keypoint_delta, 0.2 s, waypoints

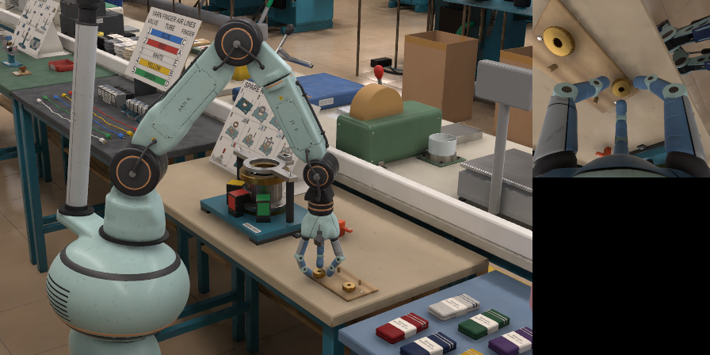R 125 905 1775, 0 100 0, -81 0 58, 40, tips 0 -28 146, 24 14 146, -24 14 146. Base. Camera 937, 0 35 94, 100 0 0

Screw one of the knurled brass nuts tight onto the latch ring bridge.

R500507500504500497496501503t500499501i501501500m498501501 B500500500
